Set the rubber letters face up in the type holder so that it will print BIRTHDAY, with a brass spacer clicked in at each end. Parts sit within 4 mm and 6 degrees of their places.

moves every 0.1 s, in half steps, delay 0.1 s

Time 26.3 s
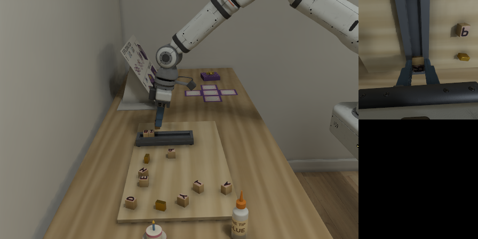C524 R477615503480598499503500400023e562502488

R500502500
hold
hold
R500502500
R501506502
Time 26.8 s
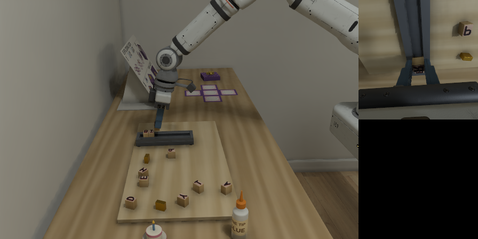C524 R477616504479598500502500400023e562503488

R501510502
R501512502
R502512499
R500512500
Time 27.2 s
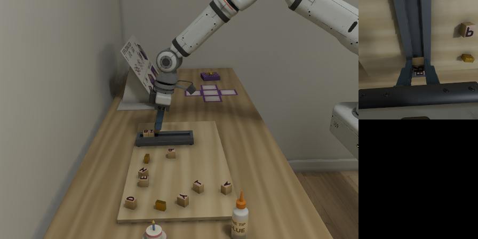C524 R477618504479598500502500400023e561504489

R500510500
R498512501
R497512499
R497512499
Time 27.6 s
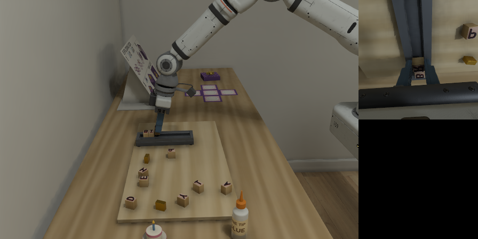C524 R477620504479598500502500400023e560505489

R497510499
R500510500
R500510500
R500508500
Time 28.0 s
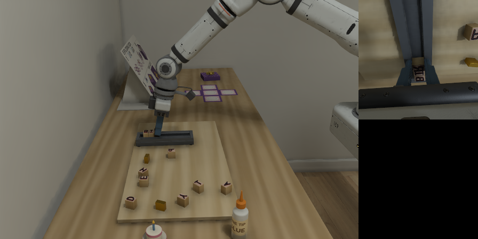C524 R476623504479598500502500400023e559507489

R500504500
hold
hold
R500500500500500500521
hold
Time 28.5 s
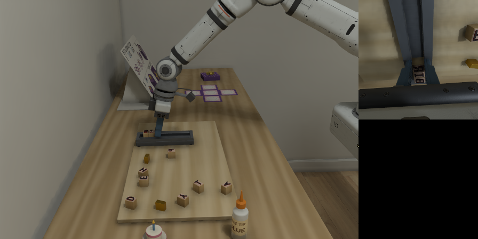C524 R476624504479598500502500400023e559508489

hold
hold
hold
hold
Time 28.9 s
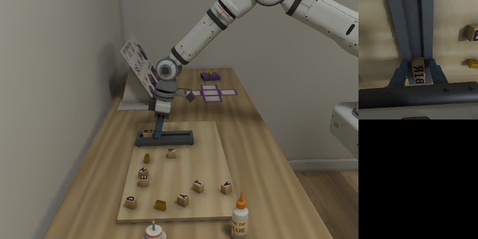C524 R476624504479598500502500400044e559508489

R500492500
R501480502
R505464493500498500500
R511452478502494499500
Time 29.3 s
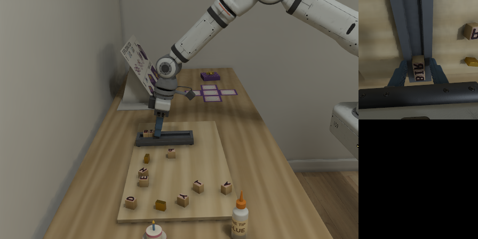C524 R476621504479598500502500400044e559507489

R520450448503486496500
R535460416505476493500
R543472393506468490500
R549482383506466490500
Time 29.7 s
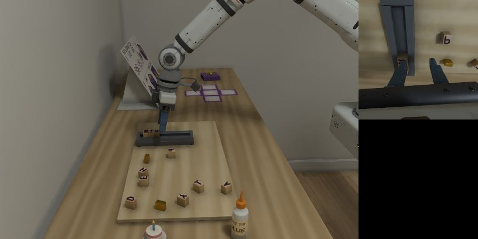C524 R482612491482598500515503401044e564498483

R551492382503466489500
R550498381503466489500
R550504381503464489500
R552510380503464489500
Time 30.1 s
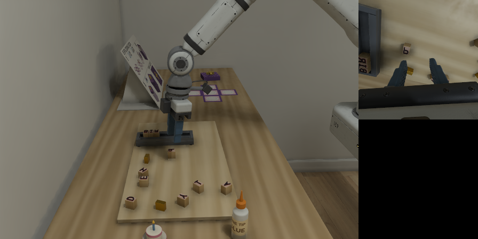C524 R492611466489599500539504408044e568492470

R551516382502466490500
R547524384502466490500
R543532398502470490500
R534538419500476491500
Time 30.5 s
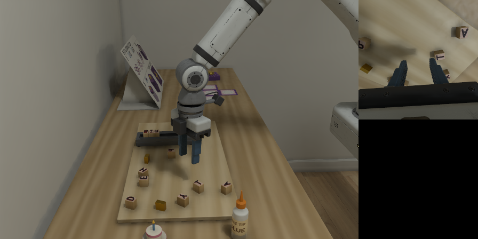C524 R503615442496600501561503421044e570491457

R523538445499484494500
R512532471
R503522489
R502510499498498501500
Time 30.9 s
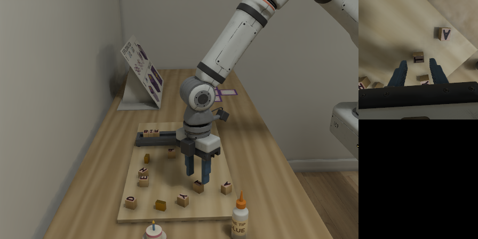C524 R507622432500600501568501427044e568495449

hold
R500498500500500500500
hold
hold
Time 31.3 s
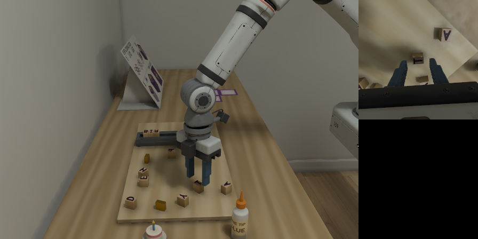C524 R507623432500600500569500428044e567496449

R500502500
R500506500
R500510500499502498500
R500512500
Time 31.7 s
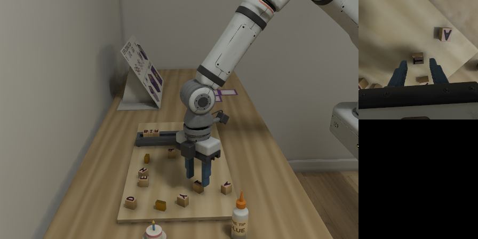C524 R507624432500600500569500427044e567496449

R500512500500502500500
R500512500
R500512500
R500512500
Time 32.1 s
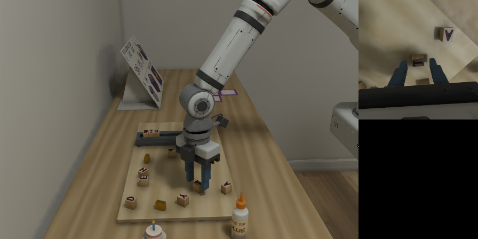C524 R507627432500600500568500427044e566498449

R500510500
R502508499
hold
R500502500
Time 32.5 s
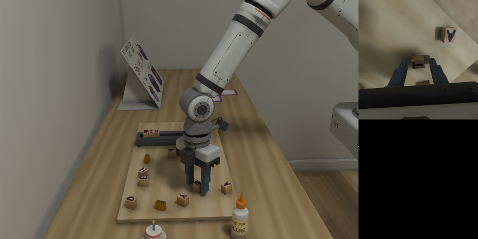C524 R507629432500600500568500427044e565499448

hold
hold
R500500500500500500472
hold
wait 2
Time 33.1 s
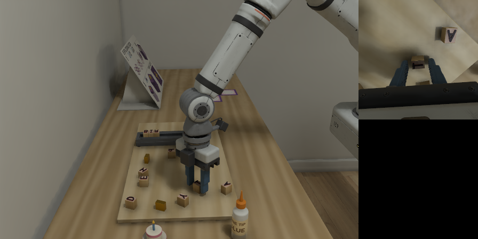C524 R506629432500600500568500427035e565500448

hold
hold
R500494500
R500482500
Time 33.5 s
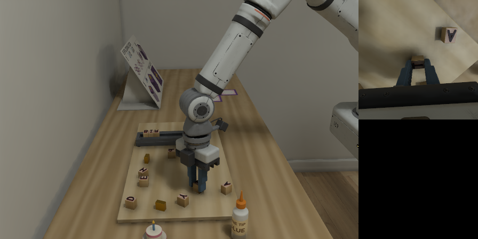C524 R506629432500600500568500427023e565500448

R500462504500496500490
R497442515500486500500
R490432532500468500500
R482440560500444500500
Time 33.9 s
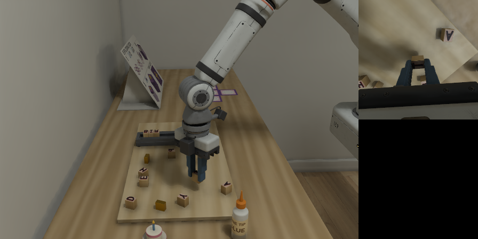C524 R506620434500600500573500432023e567495450

R473454578499428498500
R469466587499420498500
R469476587500418500500
R472482587500416500500
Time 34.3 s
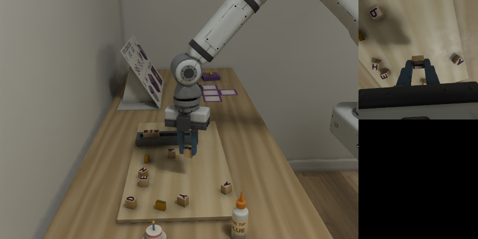C524 R500611450500600500597499477023e569491459

R472488587500416500500
R471492586500418500500
R471494586500418500500
R473496585500416500500
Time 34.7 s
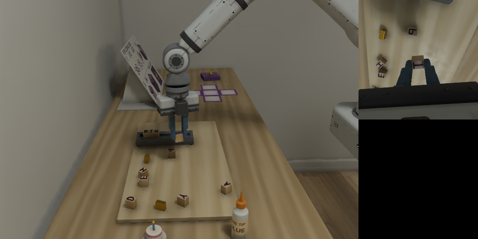C524 R494608468500600500593500536023e567492468

R471500586500416500500
R471504586500418500500
R471508586500418500500
R473512585501418502500
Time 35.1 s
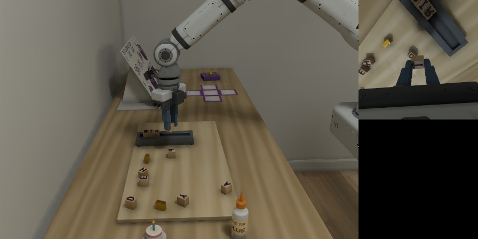C524 R488609486501600499557500582023e564497477

R474518579501422502500
R478524566500434500500
R482528551500450500500
R489526531501470502500
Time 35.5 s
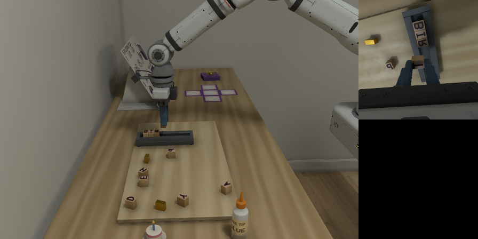C524 R483613501501600499508500600023e560504486

R497520515501486502500
R500510504
R500504500500498500500
R500500500
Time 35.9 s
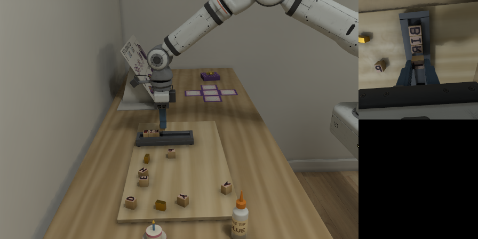C524 R482617504500600500498500600023e558508488

hold
R500500500
R500504500
R502510499
R502512499
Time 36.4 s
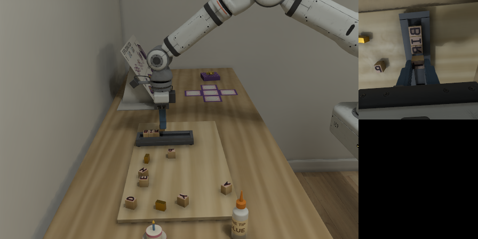C524 R481617504500600500498500600023e558508488

R502510499
R500510500
R500512500
R498512501
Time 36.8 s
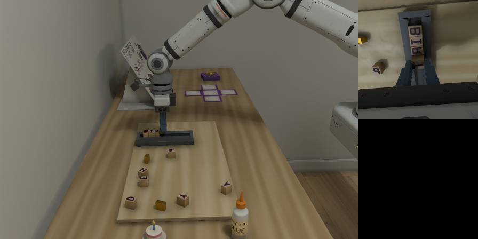C524 R482620504500600500498500600023e558509488

R498512501
R498512501
R499512498
R499510498
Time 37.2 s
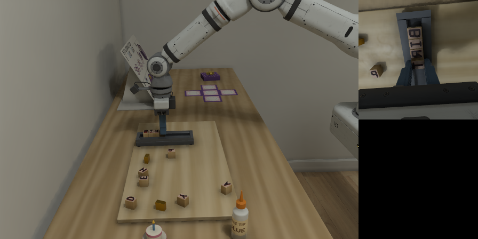C524 R481622504500600500498500600023e557511489

R500508500
R500508500
hold
hold
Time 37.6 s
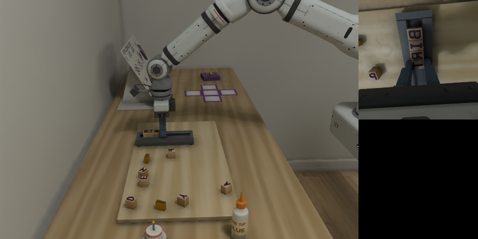C524 R481624504500600500498500600023e556513489

hold
R500500500500500500521
hold
hold
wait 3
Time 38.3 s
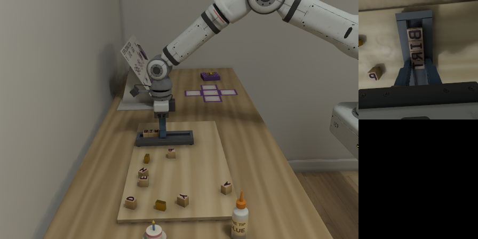C524 R481624504500600500498500600032e556513489

hold
hold
R500492500
R500478500
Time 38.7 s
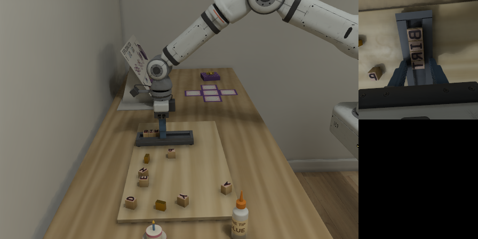C524 R481624504500600500498500600044e556513489

R499464494500492500500
R498456483500478500500
R494458467500458500500
R488468452500438500500
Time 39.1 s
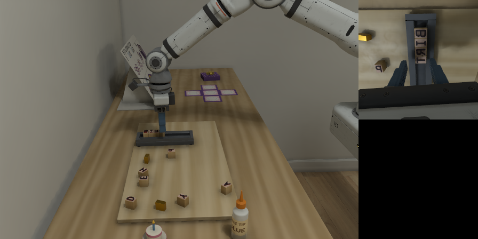C524 R480617502500600500487500599044e558509488

R485478442500424500500
R485486438500418500500
R485490438500416500500
R485494438500416500500
